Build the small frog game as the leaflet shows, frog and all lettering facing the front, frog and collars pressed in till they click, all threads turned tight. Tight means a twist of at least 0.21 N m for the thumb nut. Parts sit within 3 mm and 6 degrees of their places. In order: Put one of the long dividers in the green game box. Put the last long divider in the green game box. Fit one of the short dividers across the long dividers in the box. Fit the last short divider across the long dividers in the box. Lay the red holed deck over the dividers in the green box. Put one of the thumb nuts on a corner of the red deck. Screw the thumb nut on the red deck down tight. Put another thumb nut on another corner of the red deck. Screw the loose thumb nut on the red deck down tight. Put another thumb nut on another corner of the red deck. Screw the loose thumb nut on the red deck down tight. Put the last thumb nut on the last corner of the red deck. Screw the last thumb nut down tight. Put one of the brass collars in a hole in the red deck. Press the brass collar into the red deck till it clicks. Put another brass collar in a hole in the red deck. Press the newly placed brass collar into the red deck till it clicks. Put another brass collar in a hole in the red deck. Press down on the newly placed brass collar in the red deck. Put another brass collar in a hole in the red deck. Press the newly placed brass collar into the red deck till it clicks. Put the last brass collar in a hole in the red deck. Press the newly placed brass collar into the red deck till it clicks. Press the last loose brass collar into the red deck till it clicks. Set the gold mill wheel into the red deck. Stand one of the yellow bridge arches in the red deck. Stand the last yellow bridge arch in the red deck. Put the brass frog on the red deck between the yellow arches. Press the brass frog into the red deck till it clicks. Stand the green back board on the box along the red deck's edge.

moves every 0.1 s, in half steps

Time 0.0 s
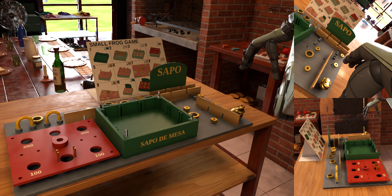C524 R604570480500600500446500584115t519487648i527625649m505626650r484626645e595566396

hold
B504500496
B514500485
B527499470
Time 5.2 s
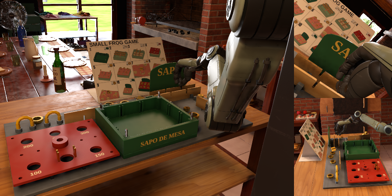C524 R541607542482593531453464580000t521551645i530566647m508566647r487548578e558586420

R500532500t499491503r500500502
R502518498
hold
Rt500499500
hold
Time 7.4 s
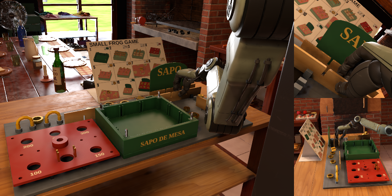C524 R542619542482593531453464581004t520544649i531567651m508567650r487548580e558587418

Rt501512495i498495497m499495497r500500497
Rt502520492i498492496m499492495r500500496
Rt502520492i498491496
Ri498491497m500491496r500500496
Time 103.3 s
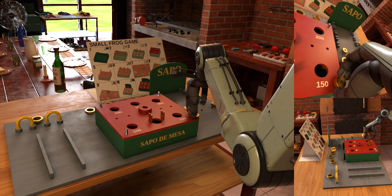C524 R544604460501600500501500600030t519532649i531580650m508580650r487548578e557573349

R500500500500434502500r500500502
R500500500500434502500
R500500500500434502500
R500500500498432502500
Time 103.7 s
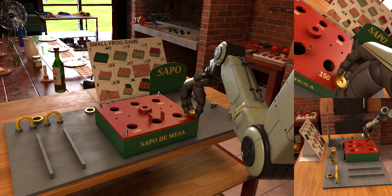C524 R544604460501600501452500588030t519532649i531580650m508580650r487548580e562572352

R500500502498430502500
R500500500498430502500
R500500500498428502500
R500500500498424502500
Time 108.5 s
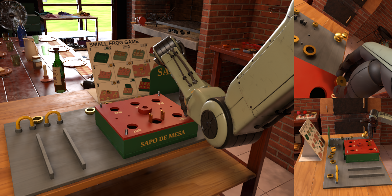C524 R543604460500600501596500528019t520536649i531574650m508575649r486552567e544563365

R502498500500560500500
R502498498498526500500t500512497m499496499
hold
hold
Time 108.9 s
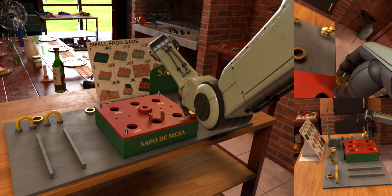C524 R543604460500600500600500509019t520536649i531574650m508575649r486552567e541557372

R502498498500498500500t500509498i499496499m500497499
R502498498500490500500t500503500i500499500m500499500
R502500498500464500500t500499500i500501500m500501500
R502500498500436500500
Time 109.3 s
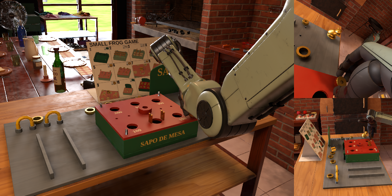C524 R543604460501600500596499528022t520534649i531575650m507575650r486552567e542560369

R502500498500422500500i500501500m500502500
R502500498500420502500t500500499i500501500
R500502498500420502500t500498500i500503500m500504500
R500502500500422500500t500497500i500503500
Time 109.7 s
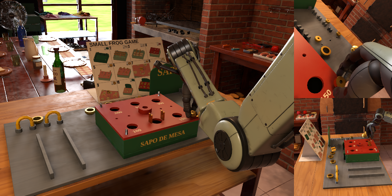C524 R544604460500600499564500577026t520532649i531577650m507578650r486552567e549569356

R500502500502426500500
R500500500502428502500t500499500i500502500r500498504
R498500498502430502500r501497508
R498500500502432502500t500501500m501501500r501497508
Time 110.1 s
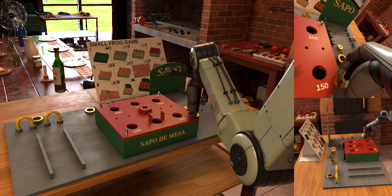C524 R544604460501600500515500599030t520531649i531580650m508580650r487549573e556573349

R500502500500432502500i500501500r500499506
R500500500500432502500r500500504
R500500500502432502500r500500503
R500498500502432502500
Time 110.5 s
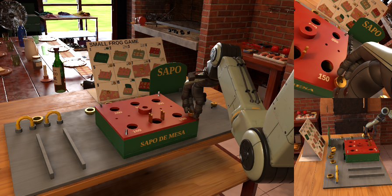C524 R544604460501600500464500593030t520532649i531581650m508581650r487549579e561573350

R500500500500432502500
R500500500500430502500
R498500500500428502500
R498498502500426502500
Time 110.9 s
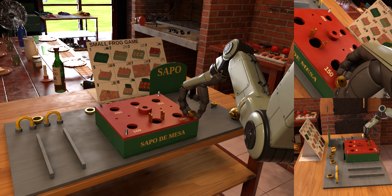C524 R544604460501600501421500562030t520532649i531581650m508581650r487549579e565568360

R500498502498422502500
R500498500498422502500
R500498500500424502500
R500498500500424502500
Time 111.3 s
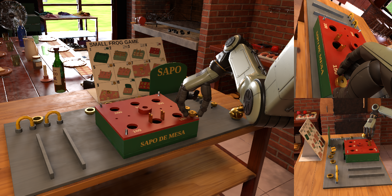C524 R544605460500600501400500507030t520532649i531581650m508581650r487549579e568558375

R498498500500428500500
R498498500500438500500
R500498500498446500500
R500498502498448500500
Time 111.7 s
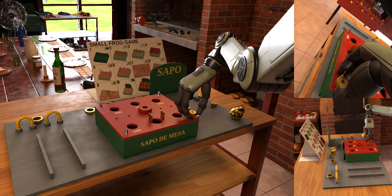C524 R544604460500600500408500461030t520532649i531581650m508581650r487549579e566543389

R498498502500462500500
R498498500500484500500
R500498498
hold
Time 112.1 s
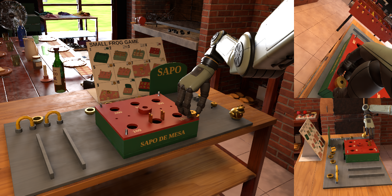C524 R544604460500600500414500450030t520532649i531581650m508581650r487549579e565537394

R500500500500500500500t499501500
Rt499504500i500496500m500496500
R500500502500502500500t500505500i500495500m500495500
R500500500500504500500t500505500i500495500m500495500
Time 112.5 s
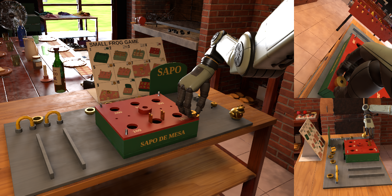C524 R544604460500600500413500451023t519535649i531577650m508577650r487549579e565536395

R500500500500506500500t500500499i500495500m500495500
Rt500499500i500495500m499500500
R500500500500504500500t501506499i499499499m500498499
R500500500500518500500t501512498i499498499m500497498r500500497
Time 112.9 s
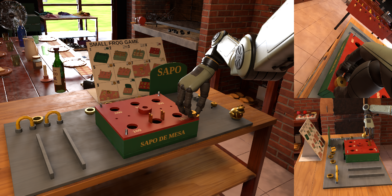C524 R544604460500600500411500455022t519535649i531575650m508576650r487549579e565538394

R502500500500540500500t501512497m500496498
R500500500500554500500i499496499r500500496
R500500498500558500500t501511497i499494498m499495498r500500497
R498500500500564500500t501511497m500494498r500500497
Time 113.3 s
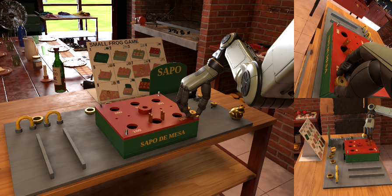C524 R544604460500600500401500488020t519537648i531575650m508576650r487549575e567550383

R498500500502572500500t501512497r500500497
R500500500502574500500m500494498r500501497
R500500500502576500500r500501497
R500500500502578500500
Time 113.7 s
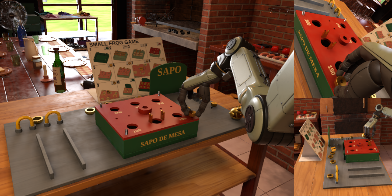C524 R544604460501600500414500551020t519537649i531575650m508575650r487550571e567563367

R500500500500576500500r500501497
R500500500500572500500
R500500502502570500500
R500500502502568500500r500501499
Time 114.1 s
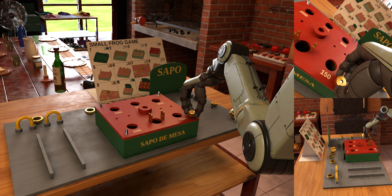C524 R544604460500600500454500589020t519536649i531575650m508575649r487551568e563571354

R500500502500566500500
R500500502500564500500
R500500502500564498500
R500500502500566498500
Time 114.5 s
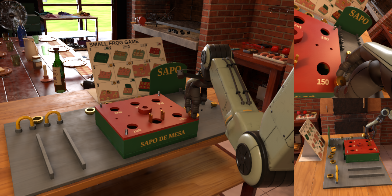C524 R544604460500600500502500600020t519536649i531575650m508575649r487551568e558573349

R500500502500566498500
R500500502500566498500
R500500502500568500500
R502500502500570500500
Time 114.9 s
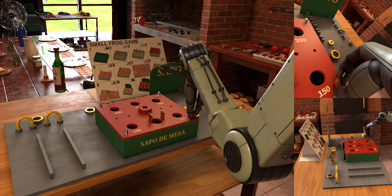C524 R543604460499600501552500586020t519536649i531575650m508575649r487551568e553572351

R502500502498572498500
R502500502498576498500
R502500502498578500500
R502500500498580500500
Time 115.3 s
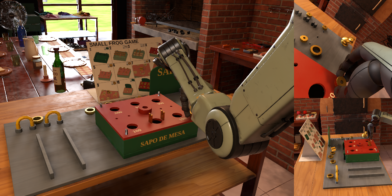C524 R543604460499600501590500543020t519536649i531574650m508575649r487551568e546566361

R502500500498582500500
R502498500496560499500
R502498500496526499500
hold
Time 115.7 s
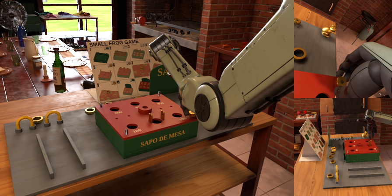C524 R543604460500600501600500509020t518536649i531574649m508575650r487551568e541558372

hold
R502500498498498500500t502510498i499497499m500497499
R502500500498492500500t500503500i500499500m500499500
R502500500498464500500t500499500i500501500m500501500
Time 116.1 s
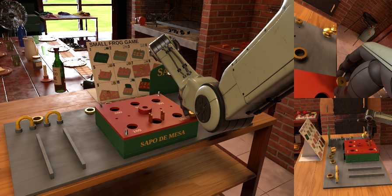C524 R543604461500600501599500516021t518535649i531574650m508576650r487551567e541558371

R502500498498436500500
R502500496500422500500i500502500m500501500
R502502498500420500500t500500499m500501500
R502502498500420500500t499497499i500504500m500504500
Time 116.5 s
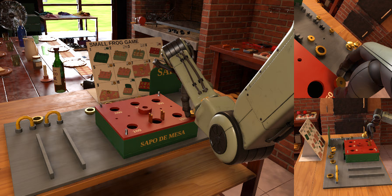C524 R544604460500600500574500567025t519533649i531576650m508577650r487551568e547568358

R500502498500424500500
R500502500500428500500t499497500
R500502500500428502500t500499500i500501500r500499504
R500502498500430502500t501501500i500501500r500499506
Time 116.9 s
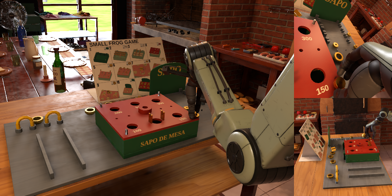C524 R544604460501600500527500596031t518530648i531579650m508580650r487551570e554573350

R500502498500432502500r500499506
R498502498500432502500r500499506
R498502500500434502500r500499506
R500502500500434502500r500499505
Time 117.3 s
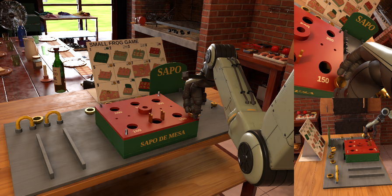C524 R544604460501600501476500597030t519531648i531580650m508580650r487549578e559573349

R500500500500434502500
R500500500498432502500
R500500500498430502500
R500500500498428502500
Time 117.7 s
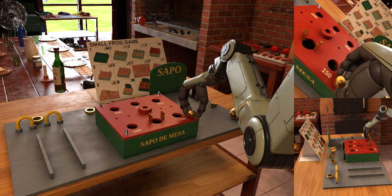C524 R544604460501600501431500572030t519531648i531580650m508580650r487549580e564570357

R500502500498424502500
R500500500498422502500t501500500
R498498500498422502500
R500498500498424502500
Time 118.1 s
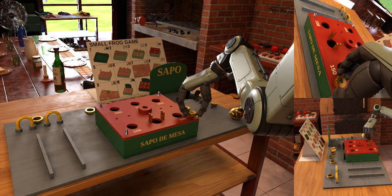C524 R544604460501600501402500522030t519531648i531580650m508580650r487549580e567561371

R500498500498426502500
R500498500498430500500
R498498498498438500500
R498498498498446500500
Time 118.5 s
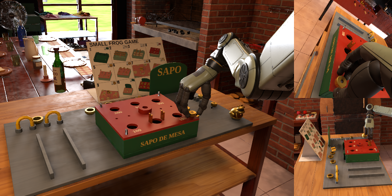C524 R544605460500600500404500471030t520531648i531580650m508580650r487549580e567547386

R498498500500448500500
R500498500500460500500
R500498500498482500500
hold
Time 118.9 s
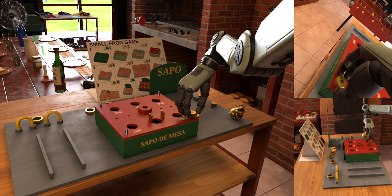C524 R544604460500600500414500450030t520531648i531580650m508580650r487549580e565536395

hold
hold
R500500500500502500500t500503500i500498500m500497500
R500502500500504500500t500504500i500496500m500495500
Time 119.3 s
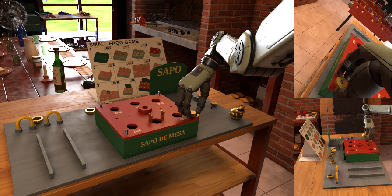C524 R544604460500600500413500451027t520533648i531579650m508579650r487549580e565536395

Rm500495500
R500500500500504500500t500503500i500496500m500495500
R500500498500504500500t500499500i500496500m500500499
R500500498500508500500t499500500i499500500m500499499
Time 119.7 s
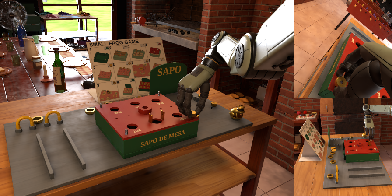C524 R544604460500600500411500453023t519534649i531575650m508576650r487549580e565537394

R500500500500526500500t500505499i499499500m500497499r500500499
R502500500500546500500t501511498i499498499m500495499r500500496
R502500498502556500500t501509498i500497499
R500500498502562500500t502510497i500496498m500495498r500500496
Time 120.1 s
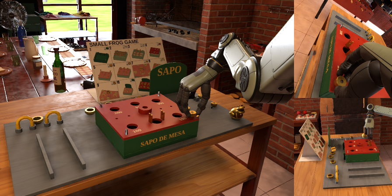C524 R544604460500600500402500481020t519536648i530576650m508575650r487549576e567548385

R500500500500568500500t502510497i499495498m500494497r500500497
R500500500500574500500r500500497
R500500498502576500500t502511497i499495499m499494498r500500497
R500498498502576500500r500501497
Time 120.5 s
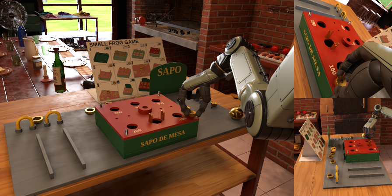C524 R544605460501600500409501542019t519537648i530575649m508575649r487549572e567562370

R500498500502576500500
R500500500502574500500r500501497
R498500500502572500500
R498500500500570500500
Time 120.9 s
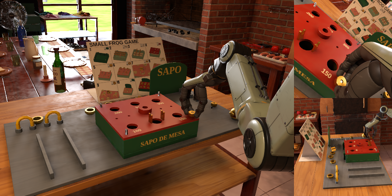C524 R544605460500600500447500585019t519537648i531575650m508574649r487550569e564570356

R500500500500568500500r500501498
R500500500502566498500
R500498500500564498500
R500498502500564498500
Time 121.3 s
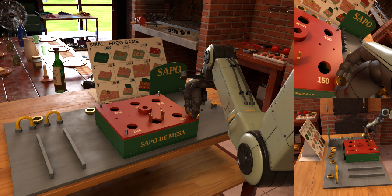C524 R544605460500600500495500600019t520537648i531575650m507574649r487551567e559573349

R500500502500566498500
R500498502500566500500
R500498502500568500500
R500500502500568498500
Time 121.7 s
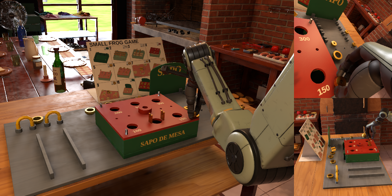C524 R544605460499600500539500592019t520536648i531575650m507574649r487551567e554573350

R500500502500570498500
R500498502498574498500
R500498502498576500500
R500500502498578500500
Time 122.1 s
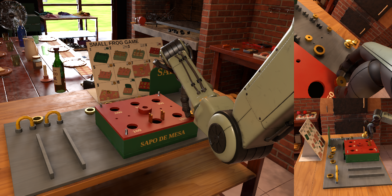C524 R543605460499600501586500551019t519536648i530575649m507574649r487551567e547567359

R502498502498580500500
R502498500498576500500
R502498500498548500500
hold
